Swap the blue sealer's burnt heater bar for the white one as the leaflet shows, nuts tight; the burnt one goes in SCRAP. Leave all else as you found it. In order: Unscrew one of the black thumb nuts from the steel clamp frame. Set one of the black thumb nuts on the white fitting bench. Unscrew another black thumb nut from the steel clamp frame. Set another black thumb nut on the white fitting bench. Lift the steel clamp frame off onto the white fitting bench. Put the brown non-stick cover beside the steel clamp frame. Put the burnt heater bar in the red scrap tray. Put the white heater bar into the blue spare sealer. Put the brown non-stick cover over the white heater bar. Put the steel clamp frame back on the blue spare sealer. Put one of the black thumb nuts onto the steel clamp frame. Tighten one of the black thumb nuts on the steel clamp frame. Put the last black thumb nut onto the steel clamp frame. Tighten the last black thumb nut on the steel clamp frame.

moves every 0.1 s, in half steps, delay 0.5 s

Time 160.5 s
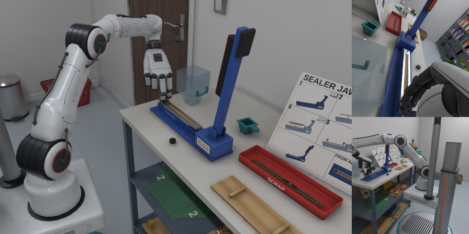C531 R487644545500600500523500403014t520549675i534583678m509584678r486560580l469559572e432567482

Rt500499500i500502500m500502500
Rt501498500i500502500m500502500
Rt501494500i500506500m500506500r500499502l500499502
Rt501491501i499511500m500509500l500499504
Rt501493501m500507500r500498508l500498504
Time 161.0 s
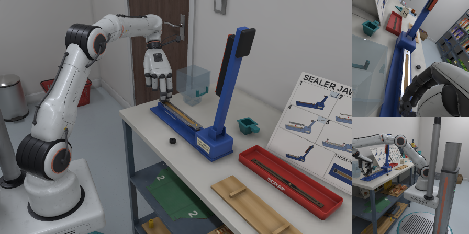C531 R487644545500600500523500403017t519547676i535585678m509586678r486560580l469559572e432567482

Ri499504500m500503500l501498507
R500494498i500499500l501499505
R500478498r500500503l501500504
R501462492500498500500r500500503l501500502
R504462470500488500500r500500503l500500502
R507472446500478500500r500500503l500500502
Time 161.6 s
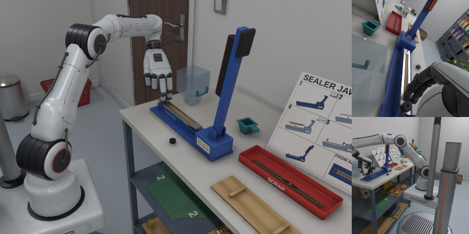C531 R487645545500600500523500403036t520539676i534596678m509595678r486558584l469558576e432567482

R509482433500470500500r500500503l500500502
R512490425500466498500
R512498421498464498500l501499501
R510498421498466500500
R510496423498466500500
